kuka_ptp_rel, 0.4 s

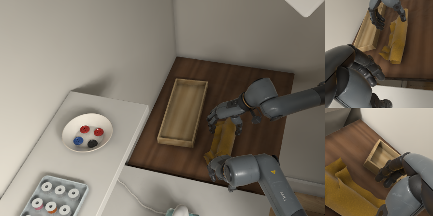R joints 3 22 -40 116 -8 -75 44, 495 -92 70, 3 1 -100, 100 5 3, 66, tips 16 5 123, 27 88 125, 6 88 125, -16 88 121. L joints 9 68 -36 135 53 -51 7, 437 150 120, 0 0 -100, -62 79 0, 34, tips 17 -21 124, 26 -72 125, 6 -72 124, -15 -72 121. Torso joints 711. Base. Camera 289 951 1275, 27 -65 -71, -95 -31 -8

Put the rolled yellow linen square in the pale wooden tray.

R: PTP_REL {A1 -1.41, A2 -0.48, A3 -0.68, A4 -0.59, A5 -2.31, A6 0.70, A7 1.80}
R: GRIP(66.5)
L: PTP_REL {A1 0.03, A2 -0.05, A3 -0.01, A4 0.00, A5 -0.03, A6 -0.07, A7 0.02}
